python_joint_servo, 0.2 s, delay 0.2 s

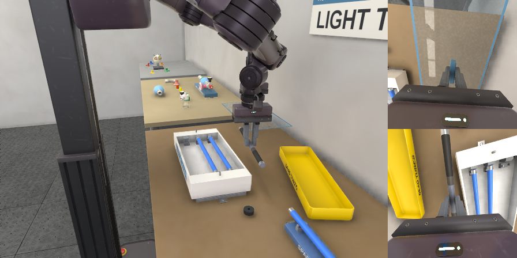R joints 52 32 -84 87 -71 -31 57, 413 -118 121, 0 0 -100, -99 15 0, 14. L joints 62 23 -88 47 -65 -12 20, 562 214 109, 0 0 -100, 100 -1 0, 12. Torso joints 945. Base. Camera 98 -844 483, 17 91 -38, 98 -20 -3
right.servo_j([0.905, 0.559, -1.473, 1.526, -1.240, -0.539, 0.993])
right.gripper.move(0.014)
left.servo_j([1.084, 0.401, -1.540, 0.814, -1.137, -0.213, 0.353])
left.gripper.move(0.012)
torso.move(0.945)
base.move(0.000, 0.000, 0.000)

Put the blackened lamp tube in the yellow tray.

right.servo_j([0.968, 0.490, -1.438, 1.152, -1.174, -0.406, 0.773])
right.gripper.move(0.000)
left.servo_j([1.085, 0.403, -1.540, 0.817, -1.138, -0.214, 0.354])
left.gripper.move(0.000)
